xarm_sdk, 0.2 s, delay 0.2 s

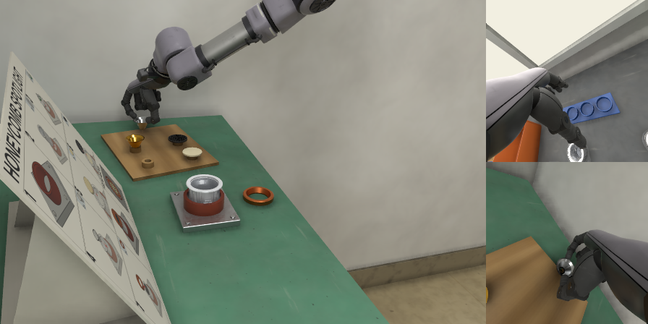R 265 -772 28, 0 -1 -100, 26 -97 0, 19, tips 15 23 108, 23 70 109, 5 43 66, -12 41 59, -27 39 54. L 593 425 256, 0 0 -100, -100 0 0, 96, tips 15 12 123, 26 -105 124, 5 -106 125, -16 -106 122, -40 -102 103. Base. Camera 656 225 437, -52 -74 -43, -83 55 6
right.set_servo_cartesian([265.4, -771.9, 27.9, 179.7, 0.2, 14.9])
right.set_gripper_position(169)
right.move_thumb(15.1, 22.6, 107.9)
right.move_index(23.0, 70.0, 109.3)
right.move_middle(5.0, 43.4, 65.9)
right.move_ring(-11.6, 41.2, 58.9)
right.move_little(-27.4, 38.7, 53.6)
left.set_servo_cartesian([592.7, 424.6, 255.6, -180.0, 0.0, -90.0])
left.set_gripper_position(850)
left.move_thumb(15.0, 12.0, 123.1)
left.move_index(25.9, -105.4, 124.4)
left.move_middle(5.0, -106.2, 125.3)
left.move_ring(-16.1, -106.3, 121.7)
left.move_little(-39.7, -102.0, 103.2)
base.move(0.0, 0.0, 0.0)

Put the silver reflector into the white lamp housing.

right.set_servo_cartesian([265.5, -768.0, 38.5, 179.7, 0.3, 15.4])
right.set_gripper_position(36)
right.move_thumb(15.5, 25.9, 107.1)
right.move_index(23.0, 65.4, 107.8)
right.move_middle(5.0, 44.4, 65.1)
right.move_ring(-11.5, 42.2, 57.9)
right.move_little(-27.4, 39.6, 52.7)
left.set_servo_cartesian([592.6, 424.7, 255.7, -180.0, 0.0, -90.0])
base.move(0.0, 0.2, 0.0)
